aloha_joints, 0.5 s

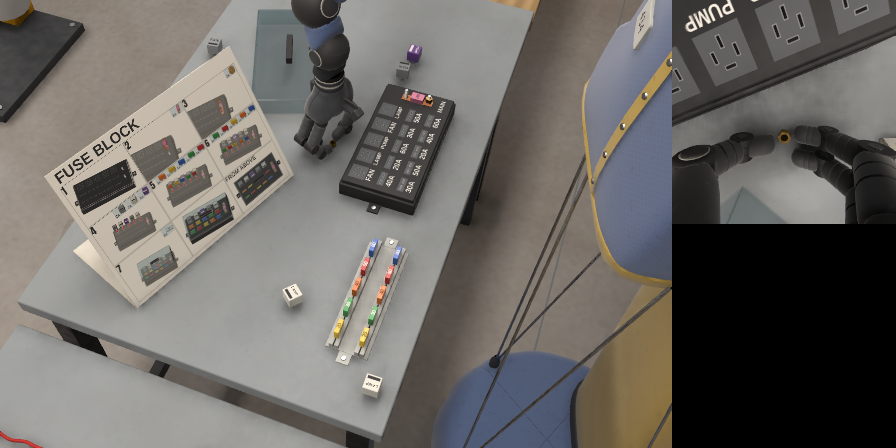R joints 68 56 -105 108 -61 -22 88, 585 -360 2, 0 0 -100, 64 77 0, 19, tips 0 -22 158, 15 20 160, -15 20 160. Torso joints 942. Base. Camera 462 737 1251, 6 -58 -81, -99 -10 0
[1.194, 0.979, -1.835, 1.884, -1.072, -0.380, 1.539, 0.13, 0.000, -0.022, 0.158, 0.015, 0.020, 0.160, -0.015, 0.020, 0.160, 0.942, 0.000, 0.000, 0.000]

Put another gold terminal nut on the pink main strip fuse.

[1.188, 0.977, -1.835, 1.879, -1.065, -0.384, 1.534, 0.07, 0.000, -0.016, 0.159, 0.015, 0.016, 0.160, -0.015, 0.016, 0.160, 0.942, 0.000, 0.000, 0.000]
